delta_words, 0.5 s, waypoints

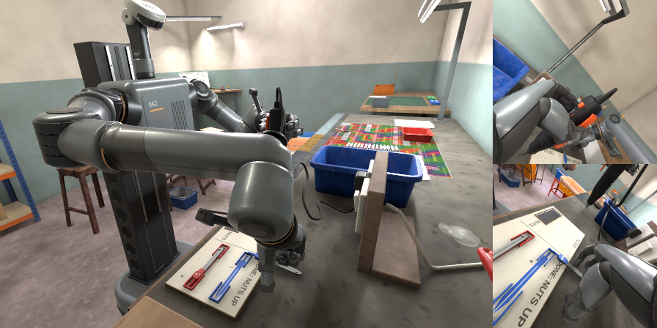R 40 353 350, -1 100 -6, 44 6 89, 36, tips 17 11 113, 27 82 114, 6 44 75, -13 40 67. L 67 148 595, -30 2 -95, -95 1 30, 40, tips 16 -18 124, 26 -75 124, 6 -75 125, -13 -39 59. Base. Camera 370, -2 37 93, 100 5 0

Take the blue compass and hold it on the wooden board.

R right 0 close 1t500500500i500500500m500500499r500500500 L left 1 up 1 tipaway 0 close 15t503481497i499510498m500508498r500499500 B500500500
